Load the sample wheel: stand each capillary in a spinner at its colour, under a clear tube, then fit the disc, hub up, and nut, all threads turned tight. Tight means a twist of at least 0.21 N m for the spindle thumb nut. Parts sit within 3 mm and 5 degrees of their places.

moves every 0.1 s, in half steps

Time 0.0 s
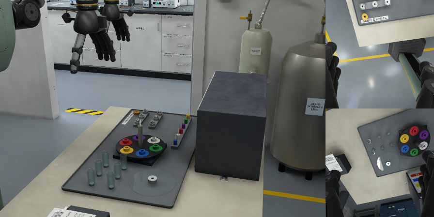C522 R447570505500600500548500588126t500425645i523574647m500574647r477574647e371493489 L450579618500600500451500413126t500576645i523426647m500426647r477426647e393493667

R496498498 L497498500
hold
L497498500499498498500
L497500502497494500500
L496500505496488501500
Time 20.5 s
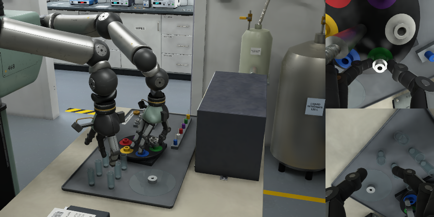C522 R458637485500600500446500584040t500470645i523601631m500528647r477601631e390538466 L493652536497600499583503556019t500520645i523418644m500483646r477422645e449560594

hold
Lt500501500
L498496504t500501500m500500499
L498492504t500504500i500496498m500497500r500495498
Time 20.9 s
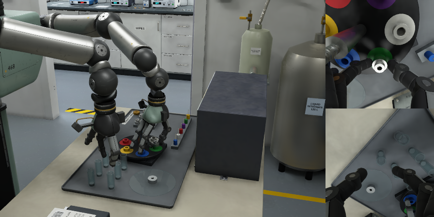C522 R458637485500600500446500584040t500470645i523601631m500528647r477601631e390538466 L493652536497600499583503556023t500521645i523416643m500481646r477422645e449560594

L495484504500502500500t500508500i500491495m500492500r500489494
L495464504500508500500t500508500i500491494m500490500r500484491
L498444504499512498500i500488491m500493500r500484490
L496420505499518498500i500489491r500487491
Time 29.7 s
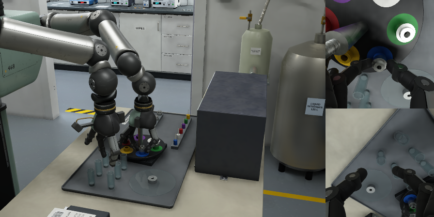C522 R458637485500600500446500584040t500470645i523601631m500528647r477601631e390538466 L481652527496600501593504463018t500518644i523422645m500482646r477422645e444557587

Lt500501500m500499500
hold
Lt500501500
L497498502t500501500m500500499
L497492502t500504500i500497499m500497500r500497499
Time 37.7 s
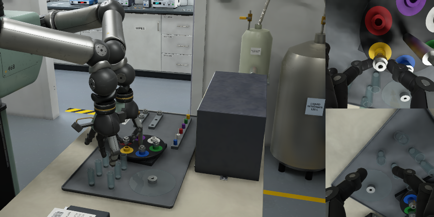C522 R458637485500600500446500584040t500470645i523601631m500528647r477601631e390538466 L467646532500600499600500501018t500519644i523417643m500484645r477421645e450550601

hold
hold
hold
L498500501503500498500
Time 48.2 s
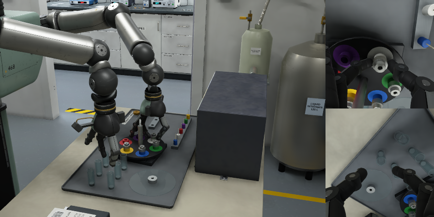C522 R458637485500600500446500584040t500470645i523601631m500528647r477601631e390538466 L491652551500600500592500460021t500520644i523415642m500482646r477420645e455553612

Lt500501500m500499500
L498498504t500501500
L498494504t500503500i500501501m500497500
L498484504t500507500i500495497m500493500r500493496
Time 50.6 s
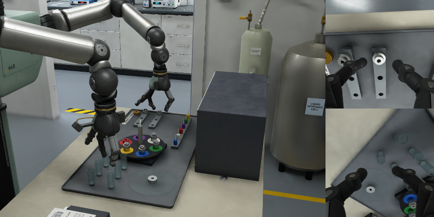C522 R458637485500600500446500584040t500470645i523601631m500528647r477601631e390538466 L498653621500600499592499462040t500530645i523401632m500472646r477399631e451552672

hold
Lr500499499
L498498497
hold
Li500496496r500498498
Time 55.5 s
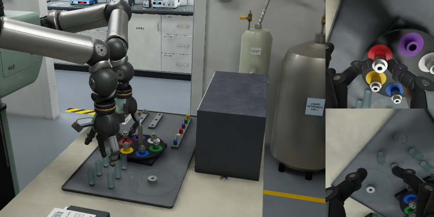C522 R458637485500600500446500584040t500470645i523601631m500528647r477601631e390538466 L465649547500600500598500521018t500519644i523422645m500483646r477418644e456551617

L500514500
L498512501500500500500
L497512502
hold
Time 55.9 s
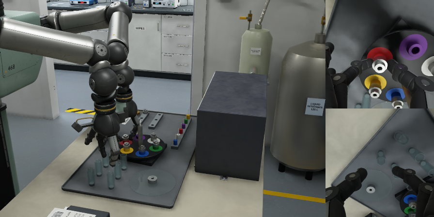C522 R458637485500600500446500584040t500470645i523601631m500528647r477601631e390538466 L465652547500600500598500521018t500519644i523422645m500483645r477418644e456553616

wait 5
L500500503
hold
hold
hold
L498500504500498500500t500494498m500509497
L498500504500496500500t500501500m500501500
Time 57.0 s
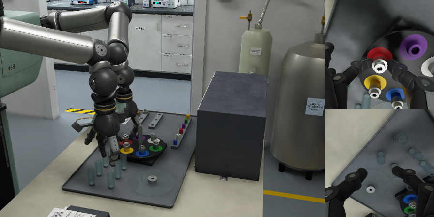C522 R458637485500600500446500584040t500470645i523601631m500528647r477601631e390538466 L465652547500600500598500522019t500519644i523422645m500483646r477418644e456553616

Lm500499500
hold
Lt500501500m500499500
L498496501
L498492501t500506500i500498499m500495500r500499499
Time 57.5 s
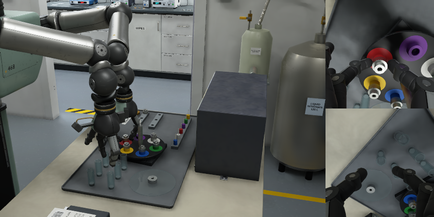C522 R458637485500600500446500584040t500470645i523601631m500528647r477601631e390538466 L465652547500600500597500523023t500521645i523422645m500481646r477418644e456553616

L496488505t500509500i500487493m500490500r500489493
L492490522i500486492m500492500r500485490
L486494544i500486492r500487491
L484498571i500487491r500489492e509492561
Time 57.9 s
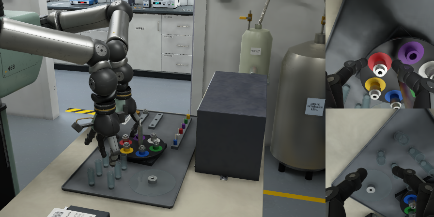C522 R458637485500600500446500584040t500470645i523601631m500528647r477601631e390538466 L464651552500600500597500523039t500529645i523409638m500472646r477406636e457552621

L486498589i500490492r500493494e508490579
L493500599r500495496e506496589
L505502602i500496496e502500594
L517502601i500498498r500497497e497500591
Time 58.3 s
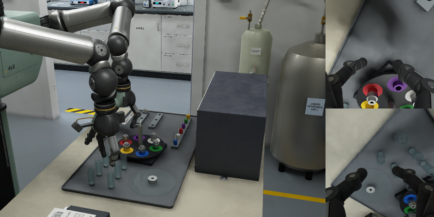C522 R458636485500600500446500584040t500470645i523601631m500528647r477601631e390538466 L463651572500600499597500523040t500530645i523402633m500472646r477399631e458550641

L528500595r500498498e491498583
L534500593501502502500
L535502592i500498498r500497498
L535502592500500500500
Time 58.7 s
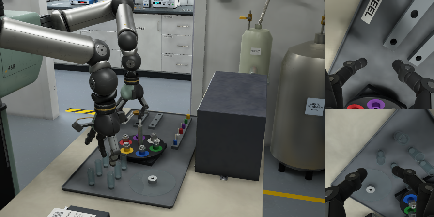C522 R458637485500600500446500584040t500470645i523601631m500528647r477601631e390538466 L471652593499600500598501522040t500530645i523404635m500472646r477399631e456551659

L537502593i500496497r500499499
L532502594
L529502594i500495496e474506561
L522502581500502500500i500496496e475502550
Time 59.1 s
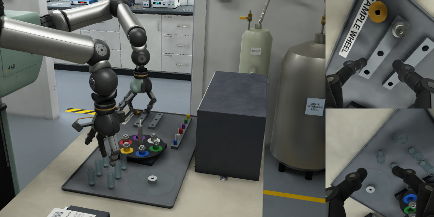C522 R458636485500600500446500584040t500470645i523601631m500528647r477601631e390538466 L478652614499600499598501522040t500530645i523401633m500472646r477398629e450552676

L517502568i500496496
L508502547
L504502528i500497498
L501500512
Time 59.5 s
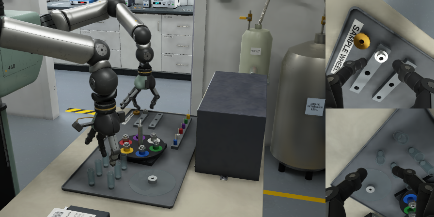C522 R458636485500600500446500584040t500470645i523601631m500528647r477601631e390538466 L481653625499600499598501521040t500530645i523401632m500472646r477398629e445554684

Li500496496
Li500498498
hold
hold
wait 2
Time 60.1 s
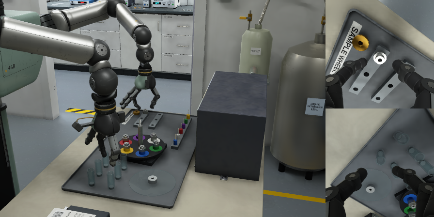C522 R458636485500600500446500584040t500470645i523601631m500528647r477601631e390538466 L482653625499600499598501521040t500530645i523398629m500472646r477398629e445554684

L498498497
hold
hold
hold
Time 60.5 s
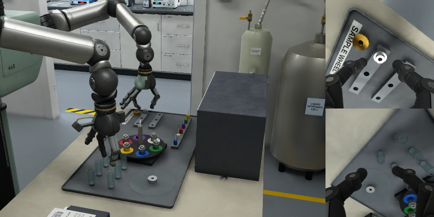C522 R458636485500600500446500584040t500470645i523601631m500528647r477601631e390538466 L482653625499600499598501521040t500530645i523398629m500472646r477398629e446554684

L498508501t500497500m500502500
L498520501t500494500m500506500
L498524501t500490500m500509500
L497520500t500489500m500511500
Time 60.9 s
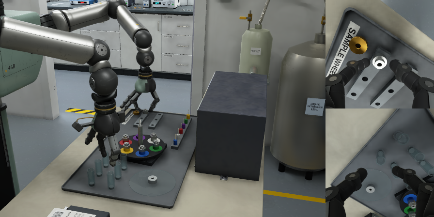C522 R458636485500600500446500584040t500470645i523601631m500528647r477601631e390538466 L482658625499600499598501521028t500524645i523398629m500478646r477398629e446555683

L497514500t500497499m500504499
L497508500t500500501m500499500
Lt500498499m500504499
Lt500494499i500504503m500508499r500503503
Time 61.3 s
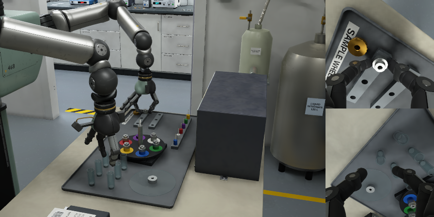C522 R458636485500600500446500584040t500470645i523601631m500528647r477601631e390538466 L482659625500600499598501521022t500521644i523398629m500481645r477398630e447556683

Li500506505r500505504
L498500501t500495499i500506505
L498492501i500505504m500508498r500503503
L498484501t500494498i500506504m500510497r500505504
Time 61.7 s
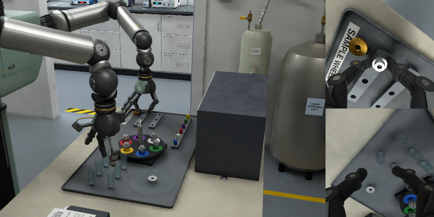C522 R458637485500600500446500584040t500470645i523601631m500528647r477601631e390538466 L482658625499600499598501521020t500519645i523405635m500482646r477403634e446556683

L500474500t500493498i500506504m500512496r500506504
L498468497t500492498i500506504m500512496
L496474478499502498500t500491497i500506504m500513495r500505503
L494484456500504500500t500490497i500507504m500513495r500507504e519484463
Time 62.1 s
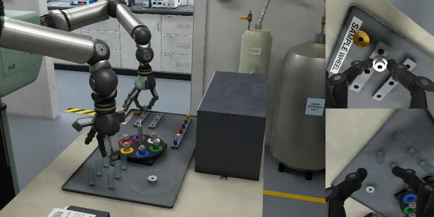C522 R458636485500600500446500584040t500470645i523601631m500528647r477601631e390538466 L481653622500600498598500520018t500519645i523412640m500483646r477410638e446554683

L493488432502506499500t500489496i500507504m500515494r500507504e529482442
L494488414502506499500t500488496i500507504m500517494r500507504e533484429
L492488405500506500500t500492497i500506503m500512496r500507504
L491486401500508500500t500495498m500508497r500506503
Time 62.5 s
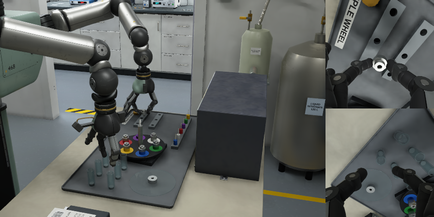C522 R458637485500600500446500584040t500470645i523601631m500528647r477601631e390538466 L480651603500600499599500516018t500519645i523420644m500483646r477418643e452551669

L491488403500508500500m500508497
L491488401499508498500r500501500
L494488404499506498500i500499500e516490409
L494488404500506500500
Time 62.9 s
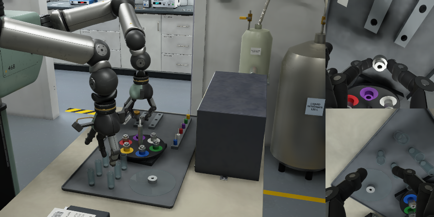C522 R458636485500600500446500584040t500470645i523601631m500528647r477601631e390538466 L479648582500600499599500510019t500519645i523420644m500483646r477421644e457549650

L493486402500508500500
L491490406499508498500
L492492418497508500500
L495492431498508501500
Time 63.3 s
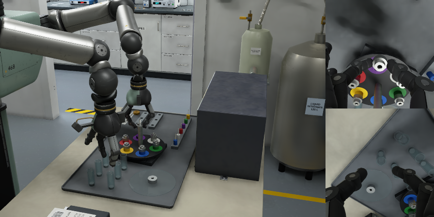C522 R458637485500600500446500584040t500470645i523601631m500528647r477601631e390538466 L477647562500600499600500504019t500519645i523420644m500483646r477420644e458549631

L497496454500506500500
L498498474499504498500
L497498490
hold
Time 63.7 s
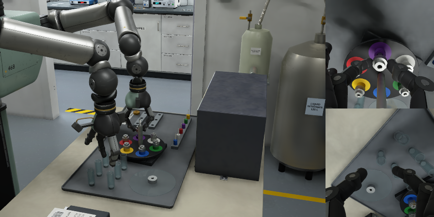C522 R458637485500600500446500584040t500470645i523601631m500528647r477601631e390538466 L477647556500600499600500501019t500519645i523420644m500483646r477420644e457549624

hold
hold
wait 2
L498498504
L499500506
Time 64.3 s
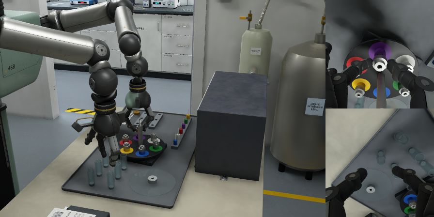C522 R458637485500600500446500584040t500470645i523601631m500528647r477601631e390538466 L477647556500600499600500501019t500519645i523420644m500483646r477420644e457549624

hold
hold
hold
L498498501504500502500
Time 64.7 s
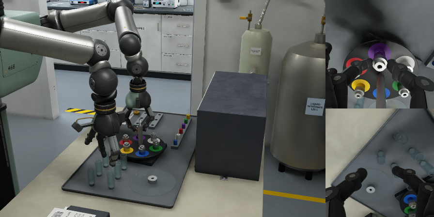C522 R458637485500600500446500584040t500470645i523601631m500528647r477601631e390538466 L477647557500600499600500501019t500519645i523420644m500483646r477420644e457549624

L498502501505500504500
L497506500504500502500
L500510503
L498514504
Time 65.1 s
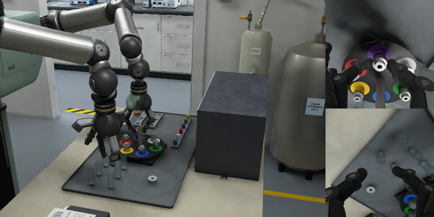C522 R458637485500600500446500584040t500470645i523601631m500528647r477601631e390538466 L478649556498600502600502501019t500519645i523420644m500483646r477420644e457550621

L497514502
L497512502
L498510501
hold
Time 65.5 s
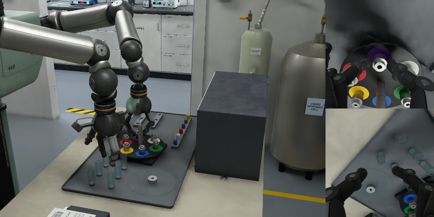C522 R458637485500600500446500584040t500470645i523601631m500528647r477601631e390538466 L477652556498600502600502501019t500519645i523420644m500483646r477420644e457552621

hold
Lt500494498i500501500m500511496
Lt500495498m500509497
Lt500496499m500506498
L498500504500502500500t500499500i500499500m500502500
L498500504500504500500t500501500m500499500
hold
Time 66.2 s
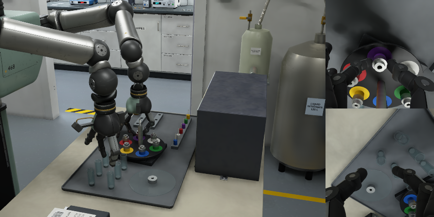C522 R458637485500600500446500584040t500470645i523601631m500528647r477601631e390538466 L477652556498600502600502500020t500520645i523420644m500482646r477420644e457552621

Lt500501500m500499500
Lt500501500m500499500
L498498501t500503500m500497500
L498492501t500506500i500493496m500495500r500492496
L498482501500502500500i500487492r500487493
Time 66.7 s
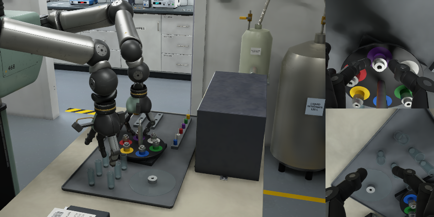C522 R458637485500600500446500584040t500470645i523601631m500528647r477601631e390538466 L477651557498600502600502500029t500524645i523416643m500477646r477416642e457552621

L499464506500506500500i500486492r500486492
L505450514498510501500i500487491r500488492e493466511
L525448536497514500500i500490492r500489492
L549456553499516498500i500493494
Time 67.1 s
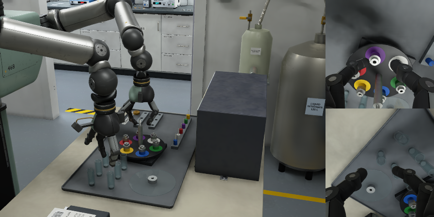C522 R458636485500600500446500584040t500470645i523601631m500528647r477601631e390538466 L482641561499600501600501491033t500526645i523401632m500476646r477400632e456545625

L572474541499518498500i500495496r500495496
L591492516498520501500
L598512493500518500500
L601526483499518498500
